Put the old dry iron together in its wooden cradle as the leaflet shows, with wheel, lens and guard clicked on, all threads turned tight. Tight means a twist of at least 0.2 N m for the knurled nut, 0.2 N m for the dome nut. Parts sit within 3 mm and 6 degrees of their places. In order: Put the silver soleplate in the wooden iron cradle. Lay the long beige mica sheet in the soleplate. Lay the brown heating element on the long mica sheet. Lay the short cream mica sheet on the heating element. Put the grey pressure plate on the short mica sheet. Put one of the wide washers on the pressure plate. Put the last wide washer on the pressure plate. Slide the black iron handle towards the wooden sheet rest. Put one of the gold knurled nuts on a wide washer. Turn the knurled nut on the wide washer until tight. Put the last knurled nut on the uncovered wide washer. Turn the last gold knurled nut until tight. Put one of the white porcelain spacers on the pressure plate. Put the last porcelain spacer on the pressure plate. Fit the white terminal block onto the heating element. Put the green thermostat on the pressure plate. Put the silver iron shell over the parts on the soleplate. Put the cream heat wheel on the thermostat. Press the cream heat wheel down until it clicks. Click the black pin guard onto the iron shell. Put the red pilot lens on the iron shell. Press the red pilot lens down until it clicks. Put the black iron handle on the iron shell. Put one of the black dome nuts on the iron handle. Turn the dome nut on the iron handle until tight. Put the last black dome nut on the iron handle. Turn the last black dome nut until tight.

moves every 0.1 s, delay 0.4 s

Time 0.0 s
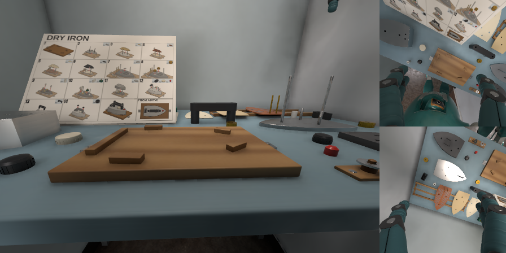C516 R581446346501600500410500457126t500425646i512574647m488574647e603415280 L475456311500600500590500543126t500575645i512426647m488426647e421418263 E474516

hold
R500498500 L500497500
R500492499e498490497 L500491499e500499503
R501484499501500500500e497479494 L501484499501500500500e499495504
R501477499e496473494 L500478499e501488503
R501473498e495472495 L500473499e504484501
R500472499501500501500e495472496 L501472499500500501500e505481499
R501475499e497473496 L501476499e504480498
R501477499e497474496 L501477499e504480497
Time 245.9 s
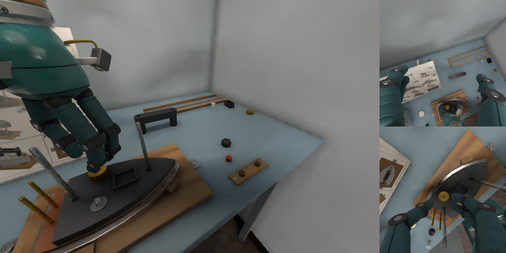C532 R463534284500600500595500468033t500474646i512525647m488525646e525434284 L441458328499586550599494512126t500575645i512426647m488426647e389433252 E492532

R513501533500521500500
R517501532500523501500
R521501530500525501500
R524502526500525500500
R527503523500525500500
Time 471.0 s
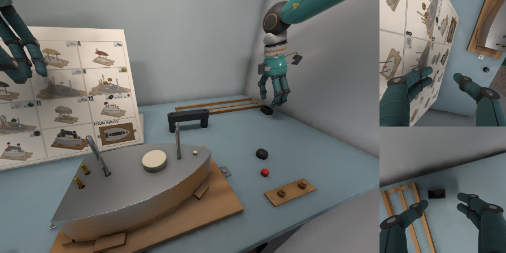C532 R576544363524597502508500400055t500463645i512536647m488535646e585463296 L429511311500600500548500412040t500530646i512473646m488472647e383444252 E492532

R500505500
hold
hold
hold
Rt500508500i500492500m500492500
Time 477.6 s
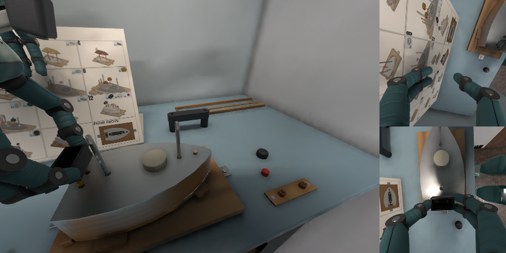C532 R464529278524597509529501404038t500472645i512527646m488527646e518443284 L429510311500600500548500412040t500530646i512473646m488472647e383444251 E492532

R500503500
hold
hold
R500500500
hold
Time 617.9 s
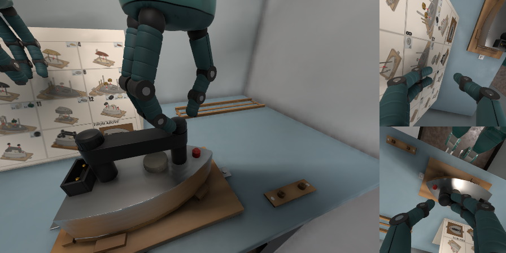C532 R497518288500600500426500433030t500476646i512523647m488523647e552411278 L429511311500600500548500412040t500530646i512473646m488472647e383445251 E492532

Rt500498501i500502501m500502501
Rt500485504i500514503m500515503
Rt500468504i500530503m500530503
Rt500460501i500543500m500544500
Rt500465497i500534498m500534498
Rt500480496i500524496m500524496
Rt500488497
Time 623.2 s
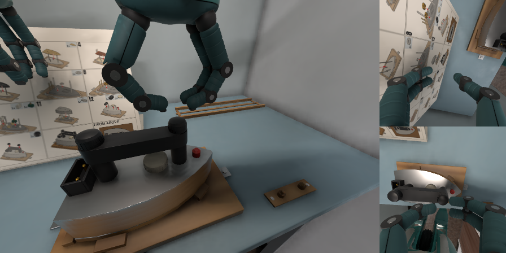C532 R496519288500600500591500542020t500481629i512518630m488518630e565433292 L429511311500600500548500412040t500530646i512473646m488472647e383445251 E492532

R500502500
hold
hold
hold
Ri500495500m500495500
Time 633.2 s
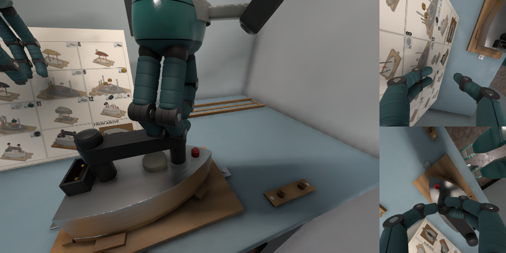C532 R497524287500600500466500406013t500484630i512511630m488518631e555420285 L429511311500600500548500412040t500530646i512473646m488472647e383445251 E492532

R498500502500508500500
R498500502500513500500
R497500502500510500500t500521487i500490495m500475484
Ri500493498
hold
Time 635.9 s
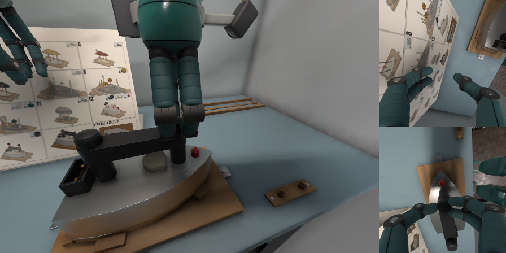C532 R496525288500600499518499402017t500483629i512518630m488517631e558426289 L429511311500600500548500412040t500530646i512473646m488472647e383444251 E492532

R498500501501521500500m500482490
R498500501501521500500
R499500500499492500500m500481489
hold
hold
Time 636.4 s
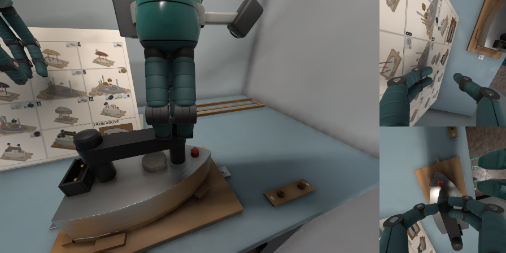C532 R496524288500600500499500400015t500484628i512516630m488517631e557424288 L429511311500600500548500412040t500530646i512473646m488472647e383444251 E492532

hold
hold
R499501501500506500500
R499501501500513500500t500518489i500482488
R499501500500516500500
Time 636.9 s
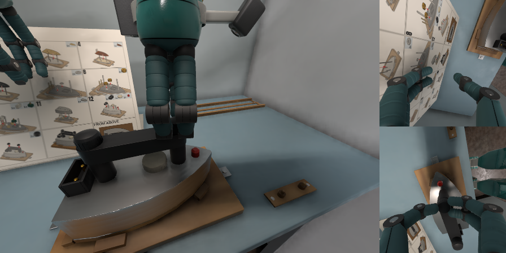C532 R496524288500600499505499400015t500484628i512516631m488516631e558425288 L429511311500600500548500412040t500530646i512473646m488472647e383444251 E492532

R498501500500516500500
R498501501500511500500
hold
hold
R499500500500500500500
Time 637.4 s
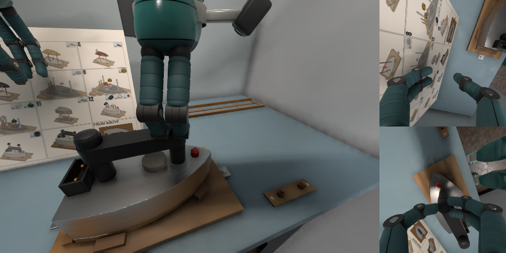C532 R496524288500600499485499401015t500484629i512515631m488518631e557424288 L429511311500600500548500412040t500530646i512473646m488472647e383444251 E492532

hold
hold
hold
R500500500500500500500
hold
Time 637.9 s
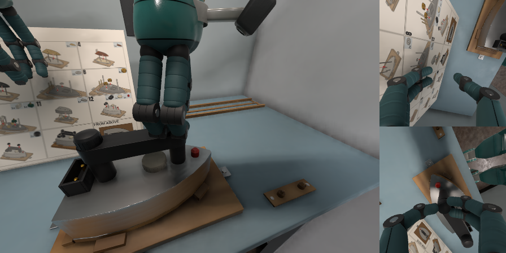C532 R497524288500600499483499401015t500484629i512515631m488518631e558423287 L429511311500600500548500412040t500530646i512473646m488472647e383445251 E492532

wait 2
Rt500517490i500484489
Rt500509496i500492495m500490496
Rt500499500i500501500m500499500
Rt500498500i500502500m500502500
Rt500497500i500503500m500503500
Rt500496500i500505500m500504500
Rt500492500i500509500m500507499
Rt500494500i500507500m500505499
Rm500503499
hold
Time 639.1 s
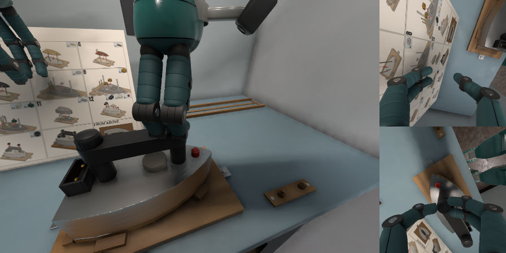C532 R497524288500600499483499401019t500482629i512517631m488520632e558423287 L429511311500600500548500412040t500530646i512473646m488472647e383444251 E492532

hold
Rm500499500
hold
R499497500
R498492501500501500500
R498484501500502500500
R499477500
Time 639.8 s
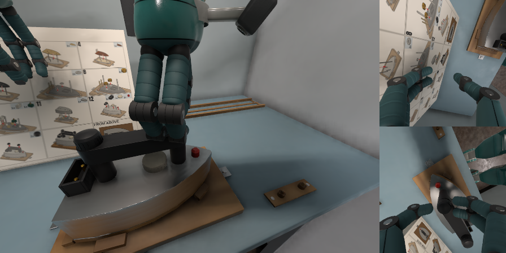C532 R497524288500600499483499401032t500475629i512524631m488524631e558423287 L429511311500600500548500412040t500530646i512473646m488472647e383444251 E492532

R499477500
R499483500
R500491500
hold
hold
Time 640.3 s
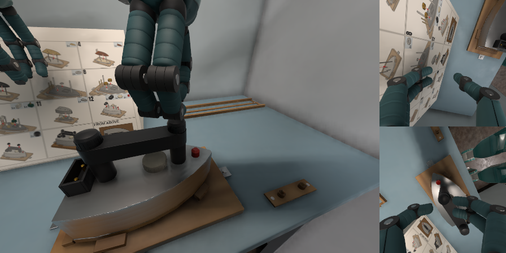C532 R496515288500600499481499402032t500475629i512524631m488524631e560419285 L429511311500600500548500412040t500530646i512473646m488472647e383444251 E492532

R501500500t500499500m500501500
R505497500t500491502i500509502m500509502
R510493499t500488507i500514508m500514508
R519487497t500489507
R529481495i500507505
R536476494
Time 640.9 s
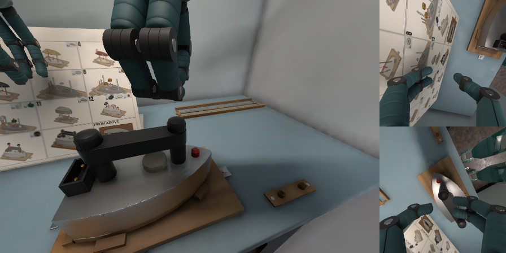C532 R496513288500600499481499402033t500474629i512525631m488524631e562418284 L429511311500600500548500412040t500530646i512473646m488472647e383444251 E492532

R538474494
R533477495
R526482496
R518488497t500499501
R511492498
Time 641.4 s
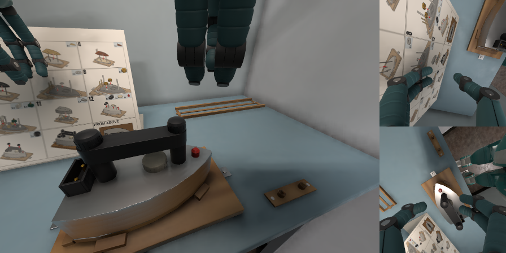C532 R511503286499600499481499402059t500462637i512538639m488538639e581413277 L429511311500600500548500412040t500530646i512473646m488472647e383444251 E492532

hold
R501499500
hold
hold
hold
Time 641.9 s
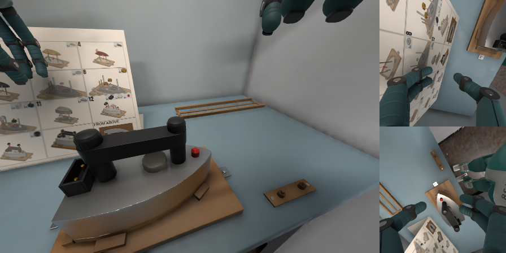C532 R522495284500600499482499402060t500461638i512538639m488538639e591413272 L429511311500600500548500412040t500530646i512473646m488472647e383445251 E492532

hold
hold
hold
hold
hold
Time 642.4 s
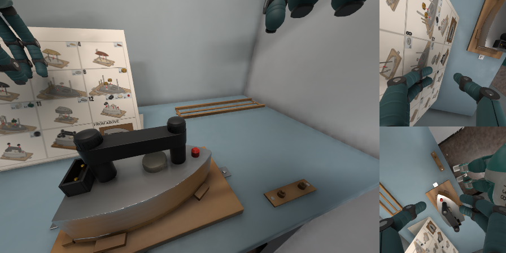C532 R522495284500600499482499402060t500461638i512538639m488538639e591413272 L429511311500600500548500412040t500530646i512473646m488472647e383444251 E492532

hold
hold
hold
hold
hold
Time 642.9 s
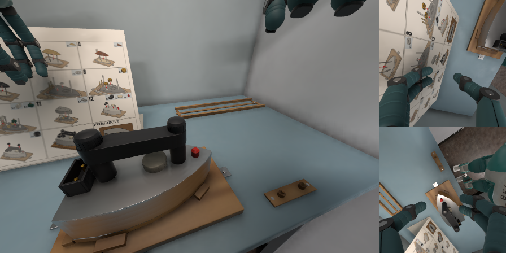C532 R522495284500600499481499402060t500461638i512538639m488538639e591413272 L429511311500600500548500412040t500530646i512473646m488472647e383444251 E492532

done
